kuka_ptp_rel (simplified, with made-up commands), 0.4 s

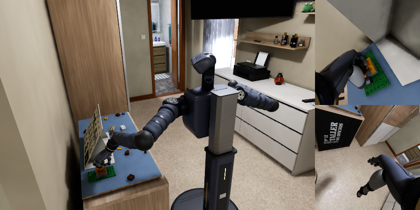R joints -21 66 29 133 77 -72 0, 388 -333 935, 0 0 -100, 86 50 0, 96, tips 15 -12 123, 21 106 124, 4 106 125, -13 107 122, -28 104 102. L joints 94 135 -119 118 34 -63 91, 143 660 817, 0 0 -100, -5 -100 0, 8, tips 18 -30 107, 18 -64 107, 6 -43 69, -10 -42 60, -22 -41 54. Torso joints 653. Base. Camera -980 694 1681, 86 -31 -40, -36 -93 -5

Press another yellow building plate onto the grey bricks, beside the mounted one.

R: PTP_REL {A1 -0.04, A2 -0.06, A3 0.08, A4 0.04, A5 0.00, A6 -0.04, A7 -0.02}
L: PTP_REL {A1 -0.44, A2 0.74, A3 0.23, A4 0.25, A5 0.04, A6 0.49, A7 -0.31}
L: GRIP(3.3)
L: SET_thumb({thumb_x -0.1, thumb_y -3.9, thumb_z -1.0})
L: SET_index({index_x 0.0, index_y 2.8, index_z -0.2})
L: SET_middle({middle_x 0.0, middle_y -0.8, middle_z 3.5})
L: SET_ring({ring_x 0.1, ring_y 0.9, ring_z 3.0})
L: SET_little({little_x 0.6, little_y 1.4, little_z 3.3})
